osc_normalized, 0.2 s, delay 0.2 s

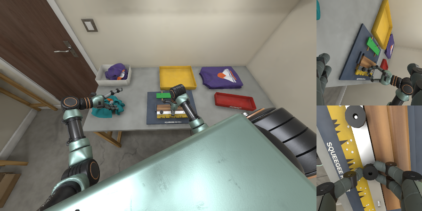R 419 -292 858, 0 0 -100, 83 -55 0, 16, tips 0 -17 145, 12 15 146, -12 17 146. L 578 38 1008, 17 -85 -50, 10 -49 86, 126, tips 0 75 145, 12 -74 147, -12 -74 147. Base. Camera 117 -30 1554, 48 -23 -85, -42 -91 0

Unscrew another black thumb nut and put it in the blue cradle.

[-0.002, -0.003, 0.001, 0.000, 0.000, 0.675, 0.98, 0.000, -0.007, 0.001, 0.000, 0.007, 0.006, 0.000, 0.007, 0.001, 0.000, 0.000, 0.000, 0.000, 0.000, 0.000, -1.00, 0.000, 0.000, 0.000, 0.000, 0.000, 0.000, 0.000, 0.000, 0.000, 0.000, 0.000, 0.000]
